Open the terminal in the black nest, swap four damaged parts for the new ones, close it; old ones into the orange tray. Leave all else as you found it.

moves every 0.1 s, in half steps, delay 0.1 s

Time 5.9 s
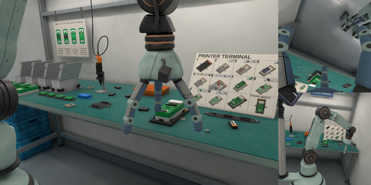C515 R508543361500600500414500551142t500418647i571541647m429541647e433445385

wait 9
R499500502t500501500i499500500m501500500
R496504512t500512500i490494500m510494500
R493510524
R486520544t500511499i491495499m509495499
R479528564t500507499i497499499m503499499
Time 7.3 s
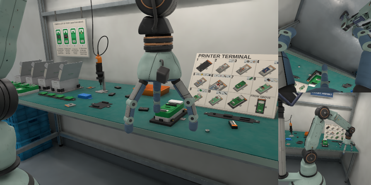C515 R507544364500600500414500551129t500428647i563536647m437536647e432445386

R475532583t500505500i496498500m503498500
R473536594t500498501i494497501m506497501
R470540597t500510503i477487501m523487501
R469540598t500501500i499499500m502499500
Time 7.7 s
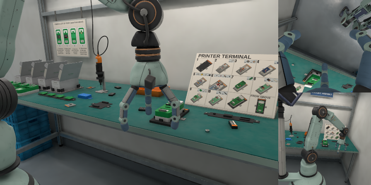C515 R502552381500600499414500551117t500434647i557533647m442534647e428444390

R471540600t500512500i487492500m513492500
R472540595t500496498i510506499m490506499
R474536585m492504499
R478530573
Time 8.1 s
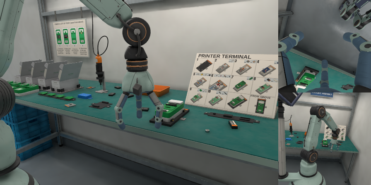C515 R495561402500600499414500551095t500441648i546527648m454527648e427445394

R485520553
R490514535
hold
R498502503
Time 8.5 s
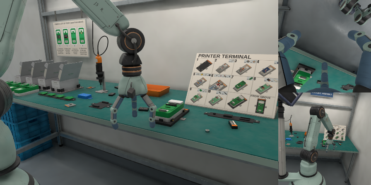C515 R491565415500600499414500551113t500435647i555533647m444532647e428446397

hold
hold
hold
B506501500
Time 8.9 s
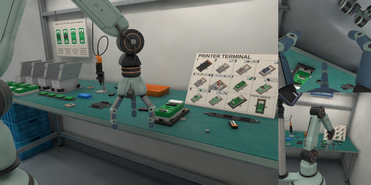C515 R491566415500600500414500551113t500435647i556533647m444532647e428446398

B516502499
B527503497
B537505497
B545506496
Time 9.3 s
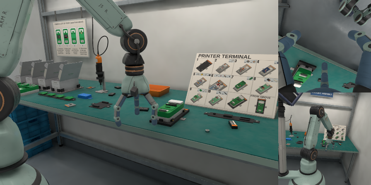C515 R494566422500600500414500551113t500435647i556533647m444532647e431446403

B553507496
B559508495
B563508495
B564508494
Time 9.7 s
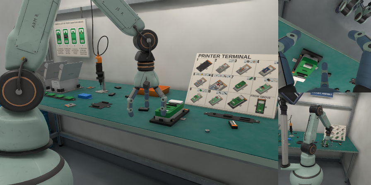C515 R505566444500600500415500552113t500435647i556533647m444532647e440446424

B564508495
B563508495
B558507495
B552507495
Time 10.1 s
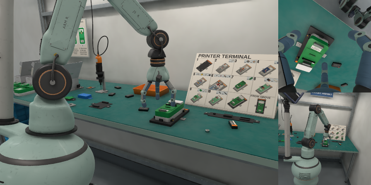C515 R517566469500600500416500554113t500435647i556533647m444532647e452446450

B546506496
B538505497
B528504498
B518502499
